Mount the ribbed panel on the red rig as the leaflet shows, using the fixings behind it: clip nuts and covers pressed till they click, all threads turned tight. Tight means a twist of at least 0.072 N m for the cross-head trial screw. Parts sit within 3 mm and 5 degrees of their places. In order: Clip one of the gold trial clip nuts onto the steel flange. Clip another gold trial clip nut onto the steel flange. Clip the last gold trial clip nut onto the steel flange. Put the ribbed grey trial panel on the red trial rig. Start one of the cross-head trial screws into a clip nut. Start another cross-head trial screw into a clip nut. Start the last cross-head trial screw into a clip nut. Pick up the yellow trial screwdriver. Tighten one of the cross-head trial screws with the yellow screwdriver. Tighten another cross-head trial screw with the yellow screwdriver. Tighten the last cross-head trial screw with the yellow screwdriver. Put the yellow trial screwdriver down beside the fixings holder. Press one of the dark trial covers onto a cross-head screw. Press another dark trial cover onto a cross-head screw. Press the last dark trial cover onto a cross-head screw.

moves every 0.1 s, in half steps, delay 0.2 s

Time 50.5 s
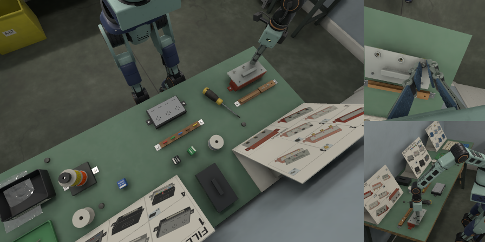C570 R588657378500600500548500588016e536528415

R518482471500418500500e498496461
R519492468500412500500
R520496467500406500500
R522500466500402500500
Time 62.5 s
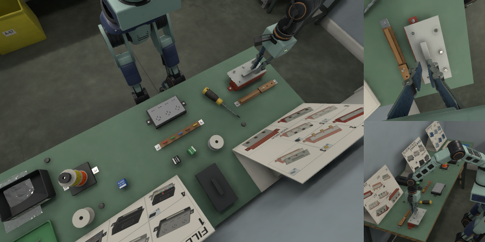C570 R585652362499600500452499588016e535526407

R527500472500410500500
R527502472499412498500
R526506475500412497500
R523514478502416499500
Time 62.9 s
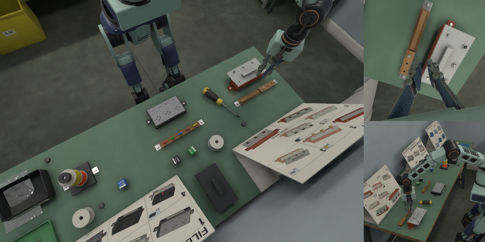C570 R592652355499600500404499530016e535529398

R522522476500418500500
R522536479500428500500
R520546483500442500500
R512532489499466498500
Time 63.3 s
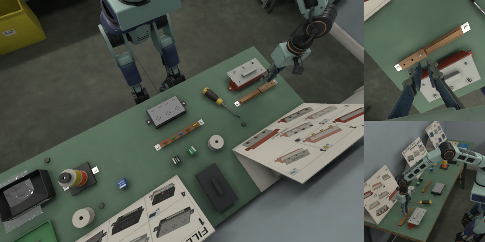C570 R597656350499600500405499467016e535534388

hold
hold
R500500500
hold
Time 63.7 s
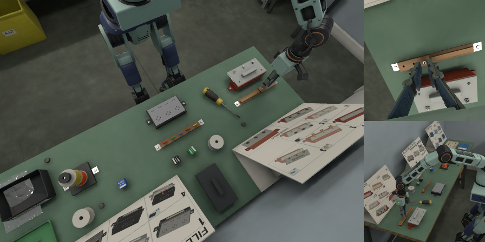C570 R599661348499600500415499448016e537541384

R500508500
R499514498
R499518498
R500516497502500499484
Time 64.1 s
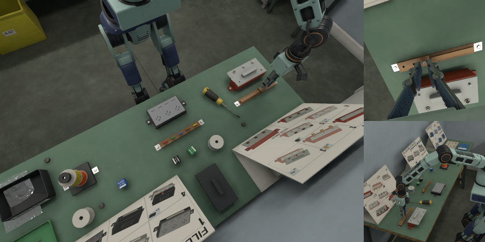C570 R599662348500600500414499448016e537541384

R502510499
R500504500500500500500
hold
hold
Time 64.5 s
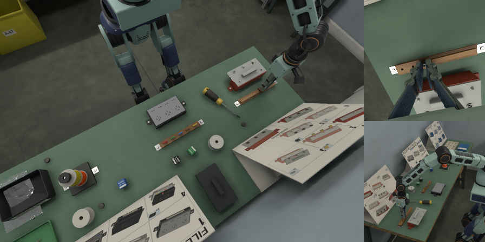C570 R599665347500600500414500448008e537543383

hold
R500498500500498500500
R500482500500488500500
R500466500500472500500
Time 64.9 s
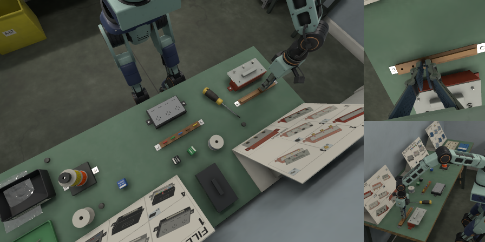C570 R599665347500600500414500448008e537543383

R500460500500442500500
R499462498500412500500
R497464500500398500500
R496466501500394500500e482478483
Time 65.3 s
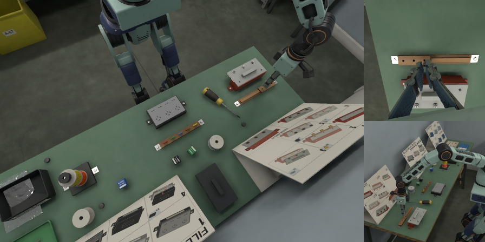C570 R599658348500600500436500423008e535539382

R492472503501398502500
R488476507500396503500
R477482510500396500500
R471488514500396500500
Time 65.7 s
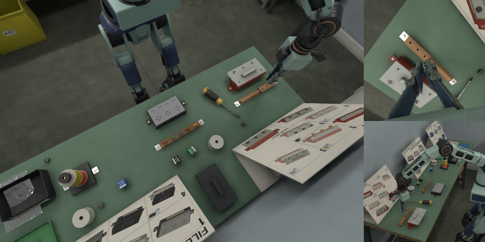C570 R598651348499600500510500401008e531534378

R465494516500394500500
R460498520501396502500
R460498520501398502500
R457498520500396500500
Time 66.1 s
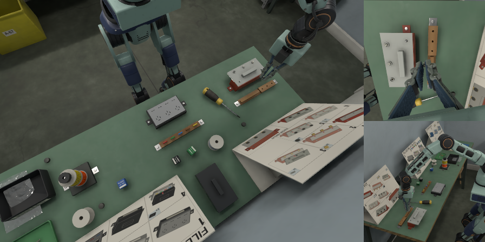C570 R591649351500600500579500438008e524527373

R457500520502396499500
R456500521503396500500
R457502520501396502500
R457500520500394500500
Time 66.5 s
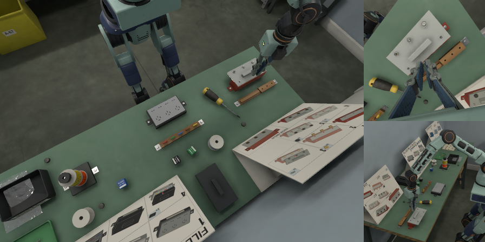C570 R581649356500600500599500512008e516522368

R457500520500396500500
R456500521501396502500
R458502521501396502500
R462504519501402502500
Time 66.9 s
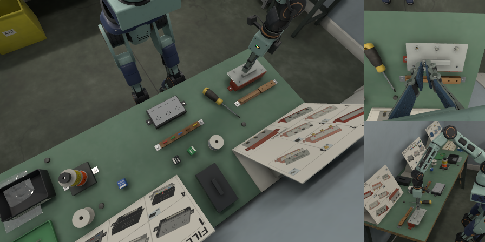C570 R572649360500600500560500580008e508519362

R471518512501434502500
R485530506500466500500e495524474
R494522502500488500500e497520480
R498508501500496500500
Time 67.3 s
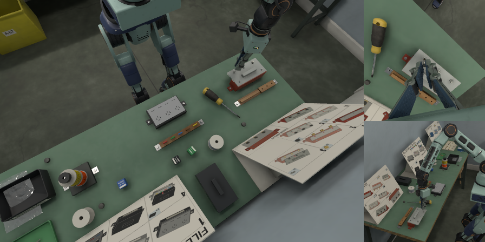C570 R565651364499600500504500600008e502519357

hold
hold
R499506498
R500512500
